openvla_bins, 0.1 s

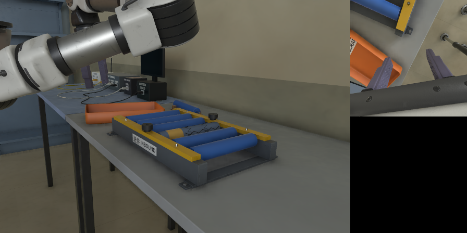R -228 -102 751, 10 95 29, -34 31 -89, 64. Base. Camera 1043, 2 -97 -24

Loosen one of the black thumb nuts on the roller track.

141 134 117 127 133 132 111 128 128 128
